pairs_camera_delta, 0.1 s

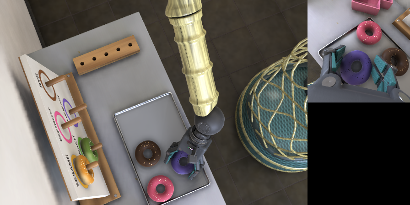R 90 201 1387, -30 66 69, -83 -54 15, 81. Camera 1428, 0 -25 -97

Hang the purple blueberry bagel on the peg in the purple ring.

position x=-1 y=-8 z=-26 rotation rx=+1.0 ry=-2.4 rz=-1.4 grip=-1
